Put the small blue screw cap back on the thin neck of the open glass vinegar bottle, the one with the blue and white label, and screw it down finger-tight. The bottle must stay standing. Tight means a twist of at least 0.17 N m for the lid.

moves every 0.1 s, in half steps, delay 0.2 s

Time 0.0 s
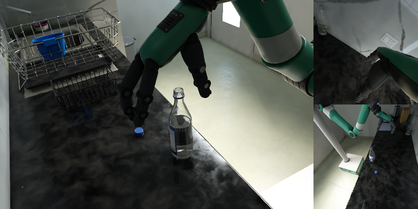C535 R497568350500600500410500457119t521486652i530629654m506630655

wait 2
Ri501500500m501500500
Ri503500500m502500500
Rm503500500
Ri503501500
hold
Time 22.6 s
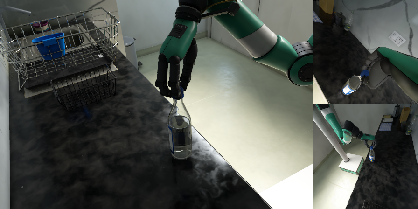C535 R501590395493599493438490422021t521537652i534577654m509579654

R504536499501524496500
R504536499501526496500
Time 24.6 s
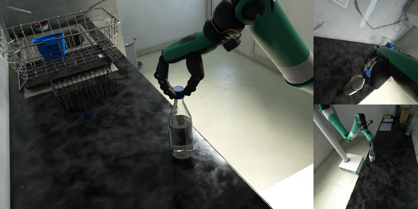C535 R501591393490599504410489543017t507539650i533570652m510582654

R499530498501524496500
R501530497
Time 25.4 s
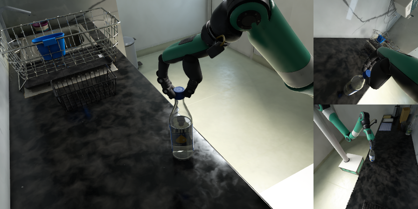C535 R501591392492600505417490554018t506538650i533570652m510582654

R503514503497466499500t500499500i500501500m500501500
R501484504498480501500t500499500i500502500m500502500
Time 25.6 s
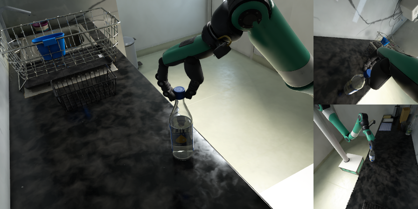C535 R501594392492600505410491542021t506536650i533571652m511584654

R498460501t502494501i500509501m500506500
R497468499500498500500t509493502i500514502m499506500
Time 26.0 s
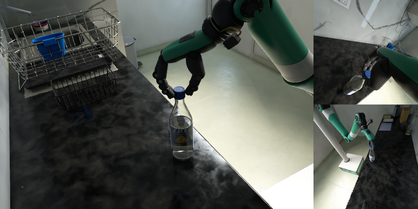C535 R501589392492600503406491534033t509531651i533580653m510588654

hold
hold
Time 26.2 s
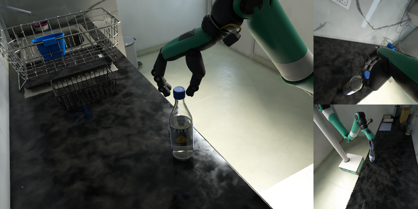C535 R501589392492600503406491534040t518528653i533586654m510589654

R501500502t501501500
R502500506500490500500
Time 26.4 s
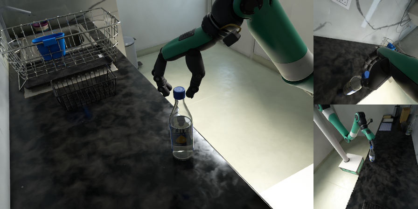C535 R501589392492600503406491534039t520528653i533587654m509588654

R503500510500478500500t501500500
R503500510500454500500
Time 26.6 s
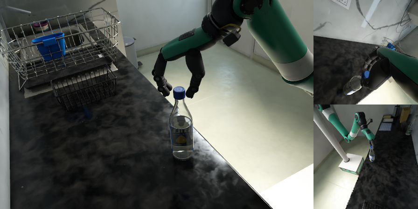C535 R501589393492600503406491533038t520529653i533587654m509588654

R502500506500432500500
R501500502498424501500
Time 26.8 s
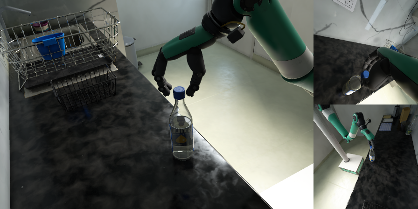C535 R502589394491600502402491515038t521529653i533587654m509588654

R500500500497422499500
R499500503497420499500
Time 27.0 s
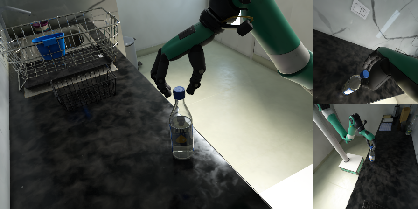C535 R502589394491600500401491486039t521529653i533587654m509588654

R499498504498426501500
R499498503498456501500
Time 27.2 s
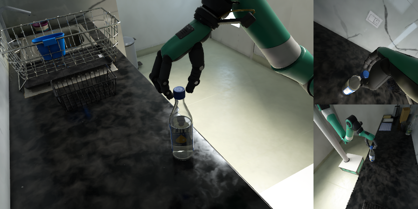C535 R502589394492600497410492457039t521529653i533587654m509588654

R500500500497486499500
hold
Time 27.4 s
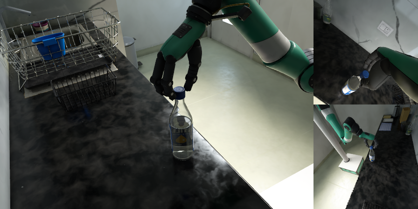C535 R502589394492600496419491442039t521529653i533587654m509588654

hold
Rt500502500i500499500m500498500
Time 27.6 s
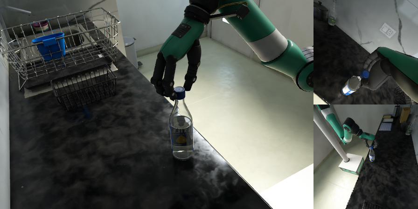C535 R502589394493600495420491440039t521529653i533587654m509588654

Rt500505500i500497500m500496500
Rm500496500
Rt500504500i500497500m500496500
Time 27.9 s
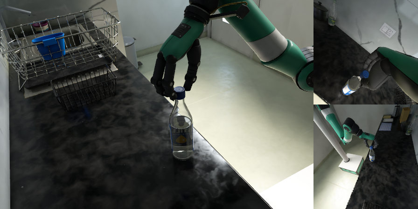C535 R502589394493600495420491441038t521529653i533586654m509587654

Rt500498500i500497500m500496500
Rt500498500i500497500m500496500
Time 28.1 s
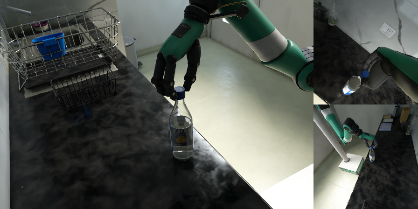C535 R502589394493600495420491441033t521532653i533584654m509584654

Ri500497500m500496500
Ri500497500m500496500
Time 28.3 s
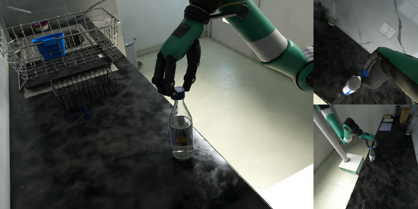C535 R502589394493600495420491441030t521532653i533583654m509582654

Ri500497500m500496500
Ri500497500m499500500
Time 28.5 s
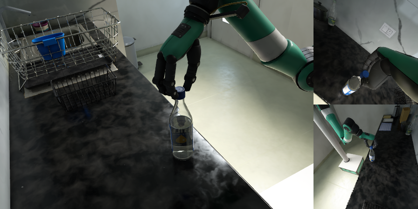C535 R502589394493600495420491441030t521530653i533581654m509579654

Ri500496500m500501500
hold
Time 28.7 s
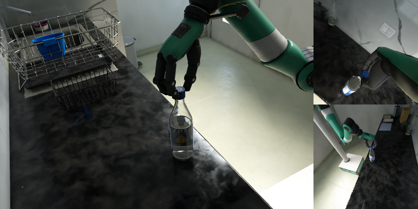C535 R502589394493600495420491441028t521530653i533578654m509578655

Ri500499500
Rt501512498i500497499m500495498
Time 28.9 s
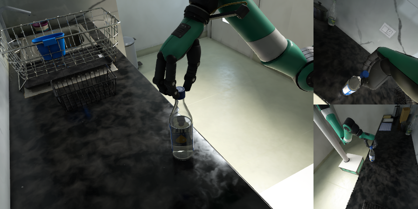C535 R502589394493600495420491441027t521530653i533577654m509578654

Rt502520496i499493498m499491497
Rt502520495i499492497
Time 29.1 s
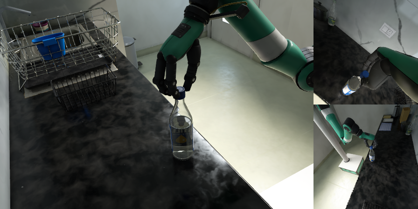C535 R502589394493600495420491441027t521530653i533577654m509579654

Rt502522494i498490497m499490496
Rt502525492i498488496m499488495
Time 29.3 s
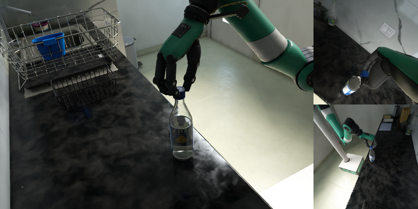C535 R502589394493600495420491441023t522534653i534576654m509577654

hold
Rt502526492i498486496m499486495
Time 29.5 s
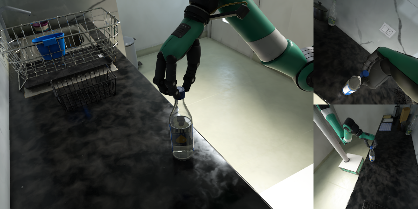C535 R502589394493600495420491441022t522534653i534576654m509577654

R500498500
hold
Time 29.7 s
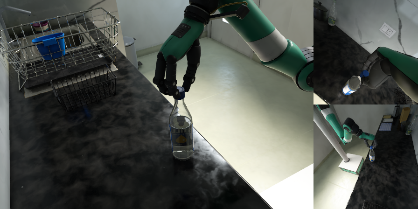C535 R502589394493600495420491441022t521535653i534576654m508577654

hold
R500510500
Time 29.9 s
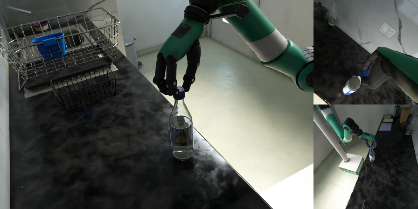C535 R502589394493600495420491441021t521534653i534575654m508577654

R503522501
R503530501t503528491i498487495m500486494
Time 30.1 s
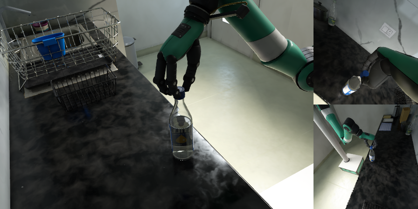C535 R502589394493600495420491441021t521534653i534575654m508577655

R503538501t504532489i497486494m500485493
R502538499501514497500t504535487i497484494m500483492
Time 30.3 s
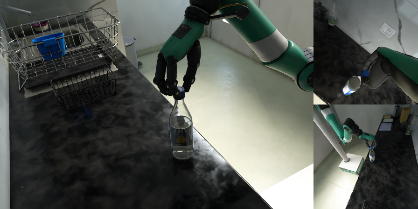C535 R502589394492600494420490441021t521535653i534575654m508576654

R502534499501528497500t504537486i497484494
R504530499499534498500
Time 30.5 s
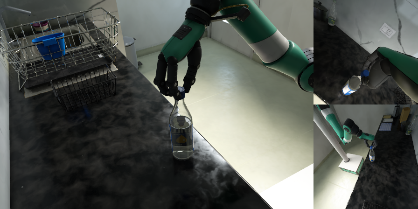C535 R502591394492600495419490442020t522535653i534574654m508577654

R502530499499536496500m499481492
R501530497501534496500
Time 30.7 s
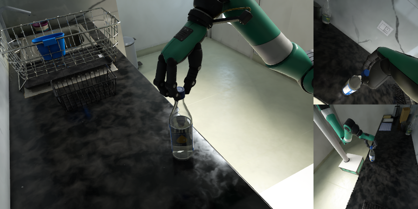C535 R502591394491599496413490452020t519536652i535574654m509578654

R501530497501534497500
R502530499501536497500
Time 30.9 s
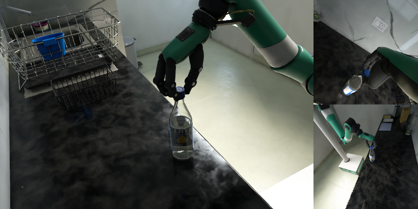C535 R502591394491599496407490464020t516536652i535573653m509579654

R502530499501536496500
R502530499501536496500
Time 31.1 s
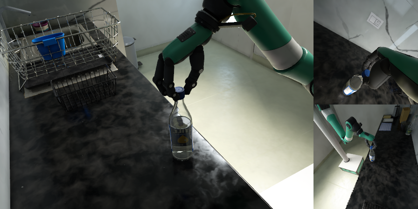C535 R502591393490599497404489475019t514537652i535572653m510580654

R502528499501536496500
R504528499501536496500
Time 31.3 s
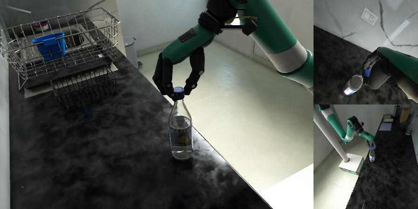C535 R502591393490599498402489485019t513537652i535572653m510580654

R503528497501536496500
R503528497499536496500
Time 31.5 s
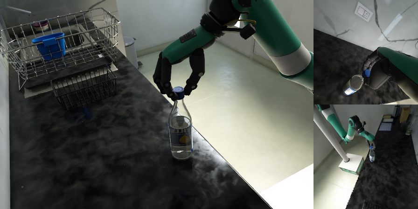C535 R502591393489599500401489501019t512537651i535571653m510581654

R501528497499536496500
R501528497501536496500
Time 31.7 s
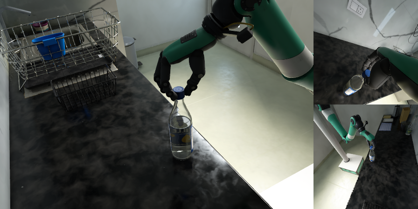C535 R502591393490599501402489514019t511537651i534571653m510581654

R501528497501534496500
R501528497501522496500
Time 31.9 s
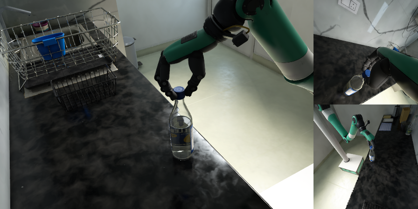C535 R502591393490599502403489524019t510537651i534570653m510581654

Rt516534488
R504528499499504496500
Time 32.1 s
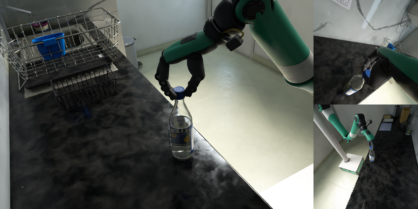C535 R502591393490599503408489537018t508538651i534569652m510581655

hold
hold
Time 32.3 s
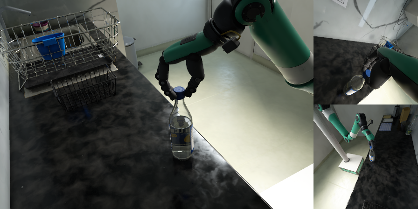C535 R502591393490599504408489538017t508538651i534569652m510581655

R504528501499484496500t513526493i498492497m498483494
R504526501499470496500t504509498i499497499m499494498
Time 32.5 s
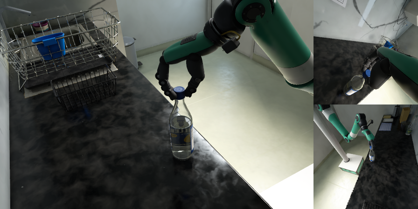C535 R502591392490599504409489539017t507538650i534569652m510581655

R504526501499466496500t500499500i500501500m501500500
R503524501499466496500t500499500m501501500
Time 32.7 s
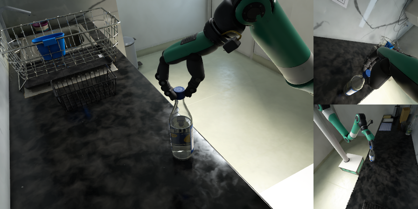C535 R502591393490599503407489534018t507538651i534569652m510581655

R501506504499478496500t500498500i500501500m500501500
R501484502t500498500i500502500m500502500
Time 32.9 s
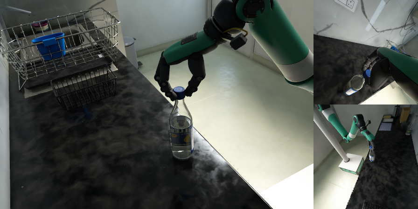C535 R502593392491600502402490519020t507536650i534571652m510583655

R498474501t503495501i500508501m500505500
R498476501t509489501i500519501m500510499
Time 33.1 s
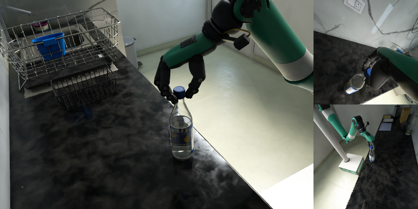C535 R502593393492600501401492513023t507535651i534571653m510584655

R500486500500500500500t510485502i500524501m499514500
R499492498t509483502i499523501m499516500
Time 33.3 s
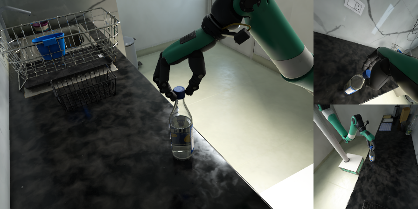C535 R502590393492600501401491513029t509532651i534576653m510586655

R500480500t506488501
R500462500501498502500m500505500
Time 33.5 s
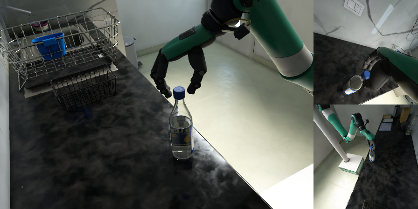C535 R502589393492600501401491512046t515525652i535589654m510593654

R504442501499490504500m500501500
R509428501500484506500t501499500
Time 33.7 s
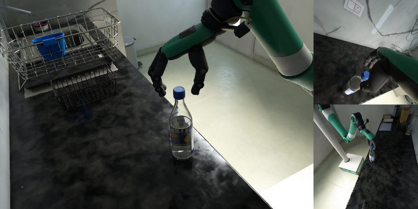C535 R502587393491600501401491512066t519515653i534601654m509603655

R526426504500482508500
R544432505500482508500
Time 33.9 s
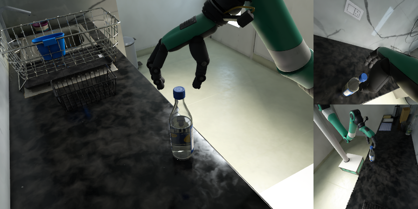C535 R502579393489599500401489508070t521513653i533603654m509604655

R555452508500484508500
R557470507500486506500
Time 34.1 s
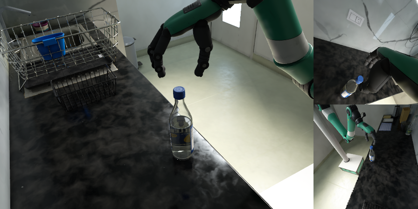C535 R506570393485599500401485500070t521513653i533603654m509604655

R552484507499486504500
R544492505499490503500
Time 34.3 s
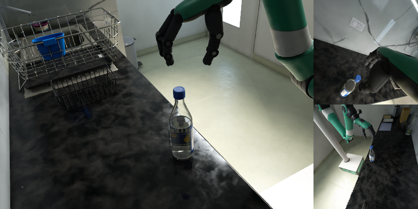C535 R510566394482598499402482496070t521513653i533603654m509604655

R525496505498494501500
R509500501
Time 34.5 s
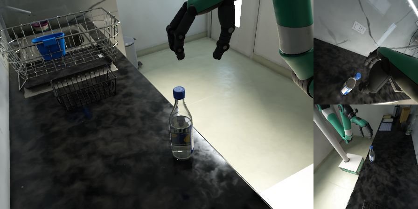C535 R516564394480598498403480491070t521513653i533603654m509604655

hold
hold
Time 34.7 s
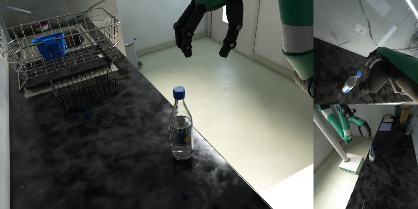C535 R519564395479598497403479488070t521513653i533603654m509604655

hold
hold
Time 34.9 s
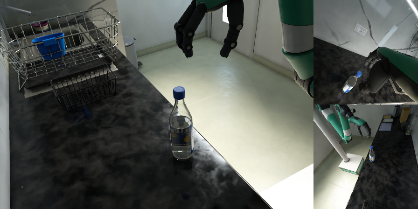C535 R520564395479598497403479488070t521513653i533603654m509604655

hold
hold
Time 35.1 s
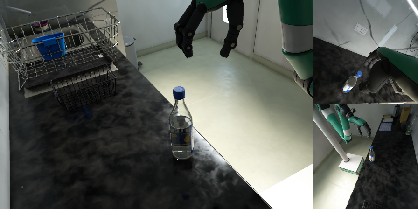C535 R520564395479598497403479488070t521513653i533603654m509604655

hold
hold
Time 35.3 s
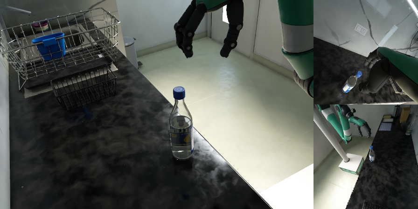C535 R519564395480598497403479488070t521513653i533603654m509604655

hold
hold
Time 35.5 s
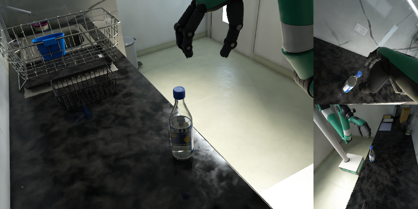C535 R519564395480598497403479488070t521513653i533603654m509604655

done
